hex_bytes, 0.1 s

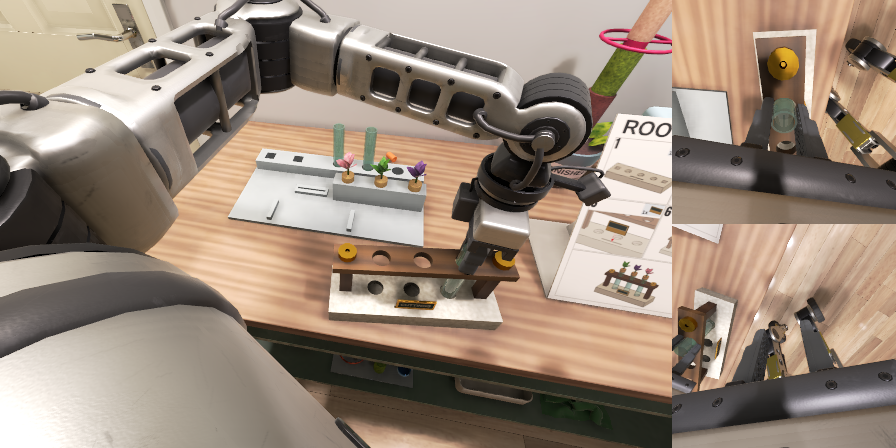R 319 249 86, 0 100 0, 51 0 -86, 36. L 187 348 242, 1 100 -1, -32 -1 -95, 24. Base. Head 40 49. Camera 480, 0 75 66, 100 0 0

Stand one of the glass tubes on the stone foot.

800800800800800800ABA80F7FC80D800800800CC0800800800800800
